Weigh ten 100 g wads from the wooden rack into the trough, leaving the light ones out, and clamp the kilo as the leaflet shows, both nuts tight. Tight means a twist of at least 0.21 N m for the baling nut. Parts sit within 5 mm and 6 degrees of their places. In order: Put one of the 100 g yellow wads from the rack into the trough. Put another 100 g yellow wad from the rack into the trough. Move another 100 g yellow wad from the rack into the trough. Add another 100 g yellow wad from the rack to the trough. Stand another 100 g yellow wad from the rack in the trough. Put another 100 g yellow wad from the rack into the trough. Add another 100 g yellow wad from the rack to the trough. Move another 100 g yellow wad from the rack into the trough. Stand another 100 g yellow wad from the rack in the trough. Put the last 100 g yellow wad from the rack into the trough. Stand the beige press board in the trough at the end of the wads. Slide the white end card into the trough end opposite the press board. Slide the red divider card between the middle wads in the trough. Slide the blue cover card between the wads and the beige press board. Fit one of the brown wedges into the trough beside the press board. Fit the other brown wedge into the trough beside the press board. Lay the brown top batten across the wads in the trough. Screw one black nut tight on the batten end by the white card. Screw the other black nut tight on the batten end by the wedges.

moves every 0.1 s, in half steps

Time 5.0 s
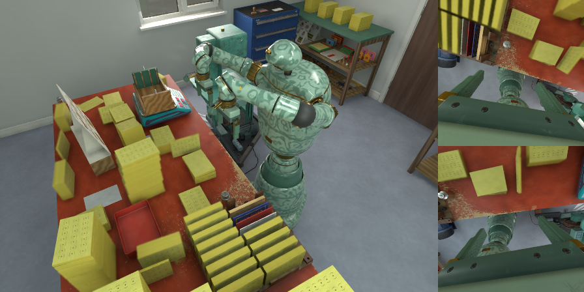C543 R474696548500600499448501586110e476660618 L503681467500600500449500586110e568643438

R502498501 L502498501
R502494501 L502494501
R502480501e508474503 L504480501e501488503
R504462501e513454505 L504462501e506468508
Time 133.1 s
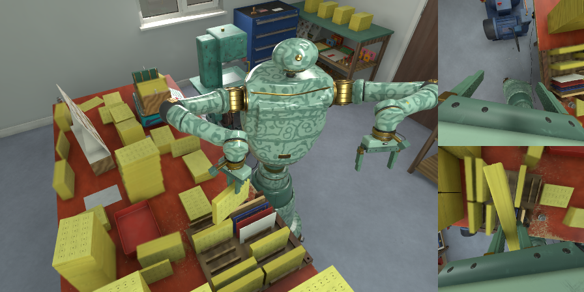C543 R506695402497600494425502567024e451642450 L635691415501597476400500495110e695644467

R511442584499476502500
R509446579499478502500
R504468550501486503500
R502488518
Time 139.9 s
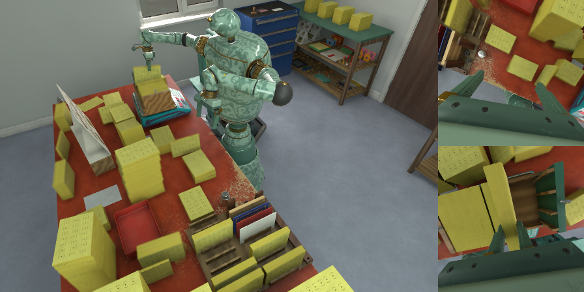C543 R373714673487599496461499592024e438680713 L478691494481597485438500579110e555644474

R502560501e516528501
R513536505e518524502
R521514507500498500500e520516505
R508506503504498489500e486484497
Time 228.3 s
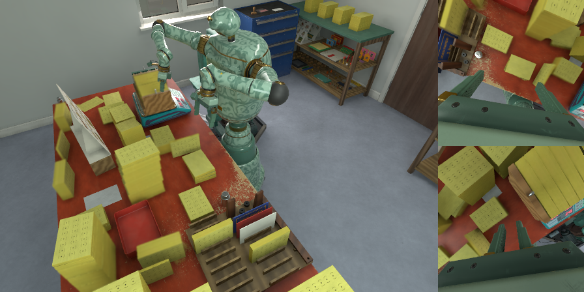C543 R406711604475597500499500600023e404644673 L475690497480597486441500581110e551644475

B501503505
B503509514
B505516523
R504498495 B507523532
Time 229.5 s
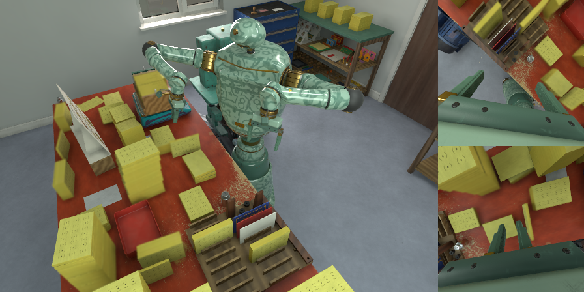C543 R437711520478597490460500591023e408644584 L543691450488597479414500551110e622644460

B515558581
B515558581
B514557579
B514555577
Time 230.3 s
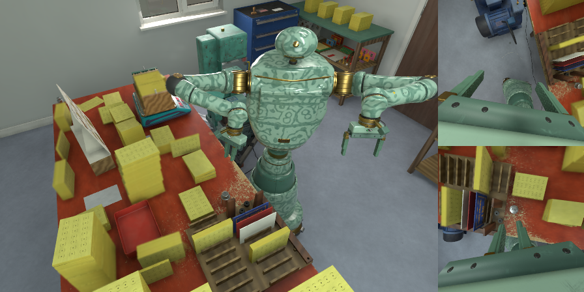C543 R507711451484597482424500565023e453644496 L633691434498597476400500508110e700644478

B510533547
B508527538
B506520529
B504513519
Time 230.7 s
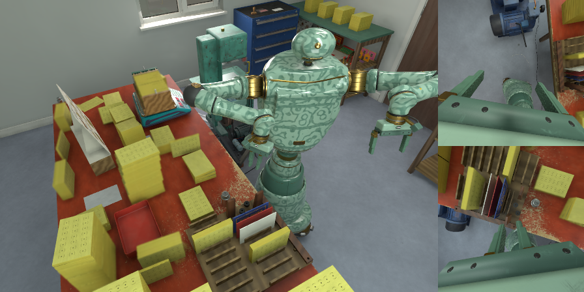C543 R530711439486597480417499555023e471644477 L658691437500597476400500496110e718644488

B502507510
hold
hold
hold
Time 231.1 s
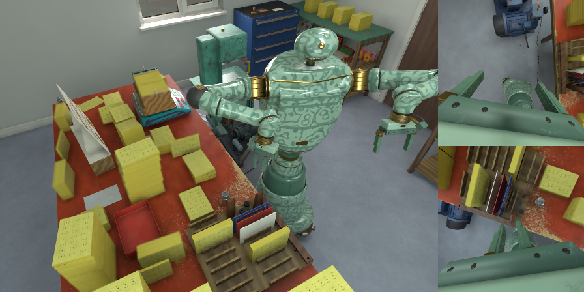C543 R533711438487597479416500554023e474644474 L661690438501597476400500494110e721644490

hold
R504524476503512497496
R506550451507524492500
R508562441510530491500
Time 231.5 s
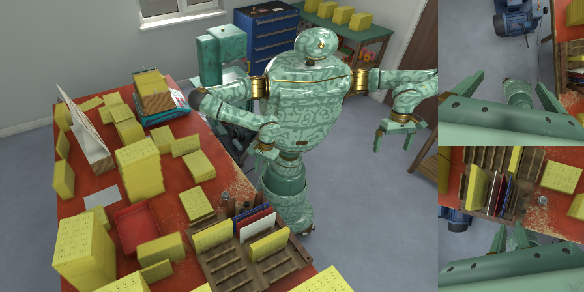C543 R534716433488598483421500561019e476646471 L661690438501597476400500494110e721644490

R508560439508530490500
R509558442506530489500
R509558444506528489500
R508560441508528490500
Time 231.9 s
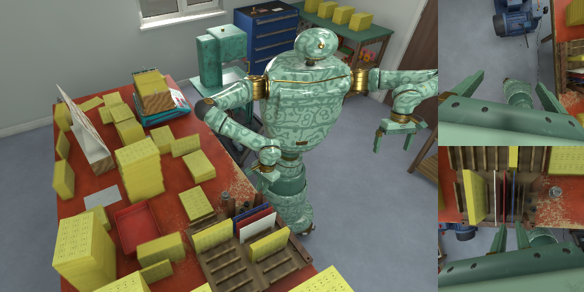C543 R536729420492599492436501577019e482653463 L661690438501597476400500494110e721644490

R508560439508530488500
R510560440506530487500
R511554444506528489500
R505534466
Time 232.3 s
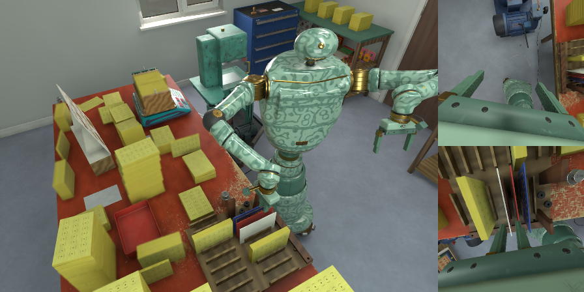C543 R537742407499600500454500589019e491661456 L660691438501597476400500494110e721644490

R502512488499506497500
hold
hold
hold
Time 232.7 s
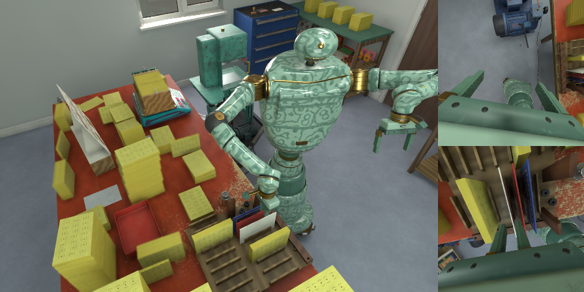C543 R538744406500600499457500590019e491662455 L660690438501597476400500494110e721644490

hold
R502498501
R502498501
hold
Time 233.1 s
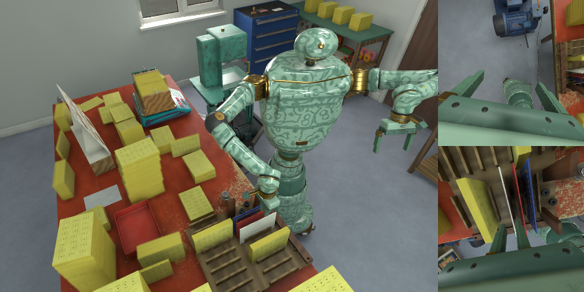C543 R538744406500600499457501590019e491662455 L661691438501597476400500494110e721644490

hold
R501538503
R502572505
R501572504
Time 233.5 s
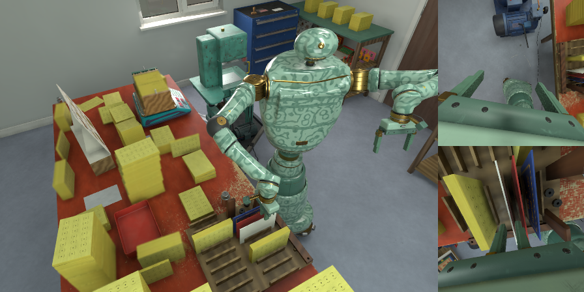C543 R538754406500600500457500590019e493667454 L661691438501597476400500494110e721644490

R499552502
R501528503
hold
hold
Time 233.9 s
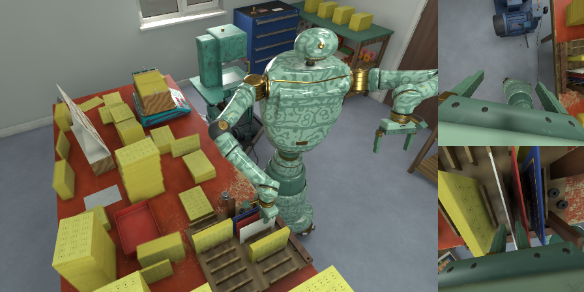C543 R538759406500600499457500590019e494671454 L661690438501597476400500494110e721644490

R500498500500500500481
hold
hold
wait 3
R499494502
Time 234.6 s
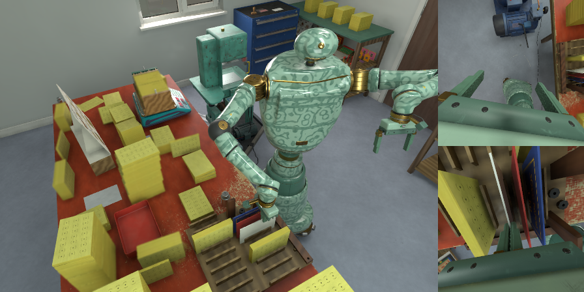C543 R538759406500600499457500590002e494671454 L661691438501597476400500494110e721644490

R499472502
R500446500
R500428500
R499418502
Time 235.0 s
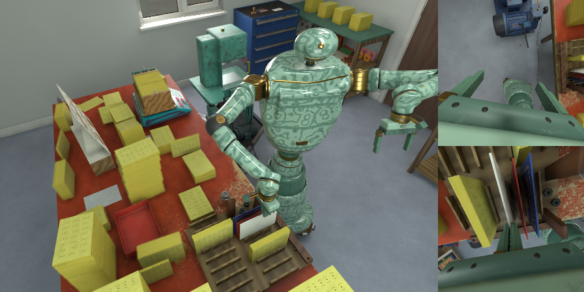C543 R538746406500600499457501590002e492665455 L661691438501597476400500494110e721644490

R499406502
R499396502
R499392504e494438511
R499394510502498501500
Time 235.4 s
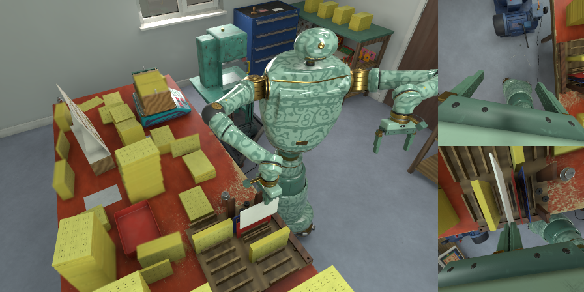C543 R538724407500600499457501590002e489654457 L660691438501597476400500494110e721644490

R496402530501486503500
R493410551499474504500
R490416566498466506500
R488420576498462506500
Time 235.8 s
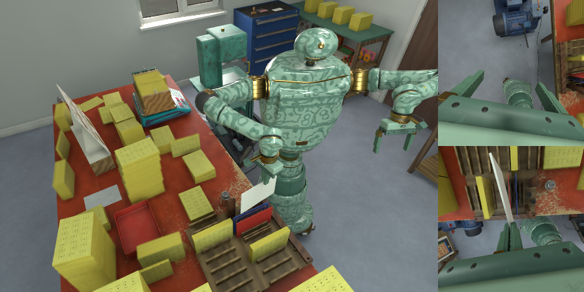C543 R537707416498600497442501582002e483643465 L660691438501597476400500494110e721644490

R490424579499462504500
R492424578501462504500
R490422577500462506500
R490428571498466506500
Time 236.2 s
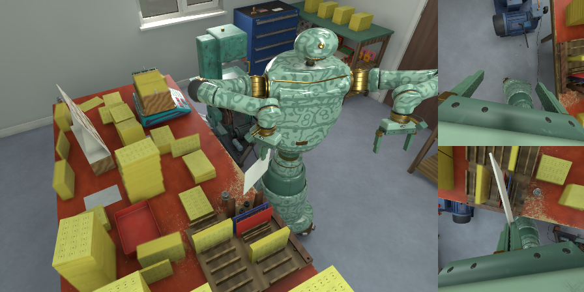C543 R535689434496600493420501560002e476637475 L661691438501597476400500494110e721644490

R494456547501478504500
R498484518
R500498500502498501500
R501500498
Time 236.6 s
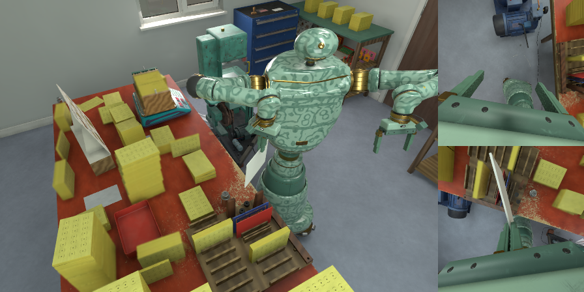C543 R534685438495600493416499554002e475635479 L661691437501597476400500494110e721644490

hold
B499498496
B497493488
B495487479
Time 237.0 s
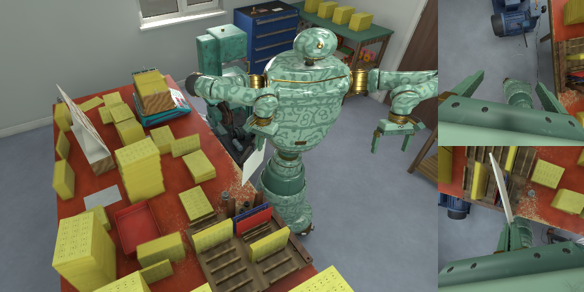C543 R530685440495600493417499556002e472635481 L657691437500597476400500497110e719644488

B492482470
B490477462
B488473454
B486469447
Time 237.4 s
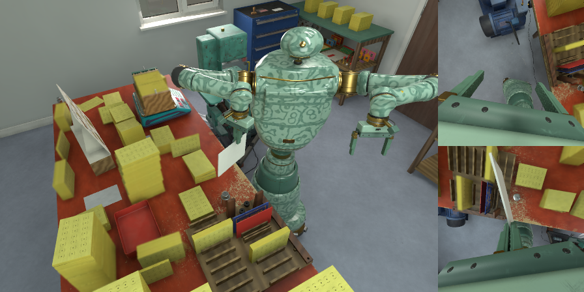C543 R508685453494600494425499566002e457635499 L633691434498597476400500509110e703644478

B484465441
B482462435
B480459431
B479457427
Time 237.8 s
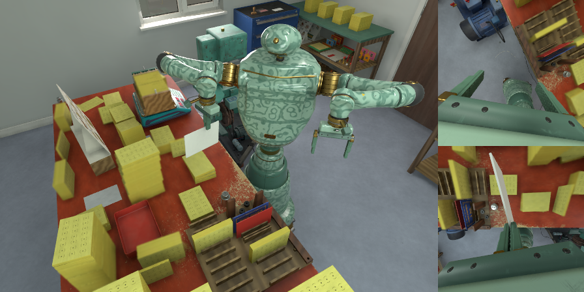C543 R476685480493600495439500579002e436635533 L595691436493597477404500529110e673644466

B479456424
B479455423
B478454423
B478455424
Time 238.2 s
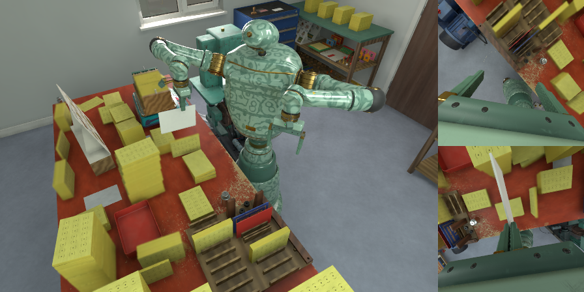C543 R446685517492600497459500591002e420635579 L552691448488597479413500550110e636644459

B479456425
B480458428
B481460432
B483463437
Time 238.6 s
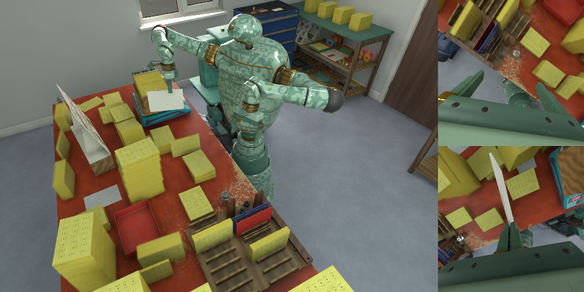C543 R428685558492600499479500598002e415635624 L516691467484597482426500567110e599644460

B485466443
B486470449
B488474456
B491479465
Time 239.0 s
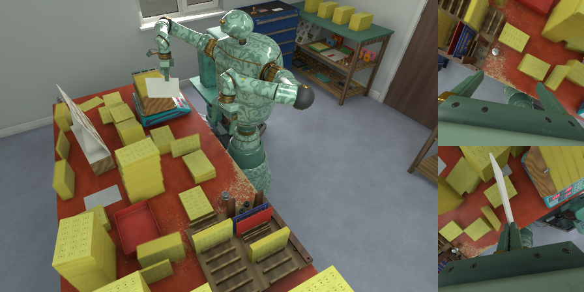C543 R420685587492600500494500600002e418635656 L494690485481597485436500577110e574644466

B493484473
B495489481
B498494491
hold
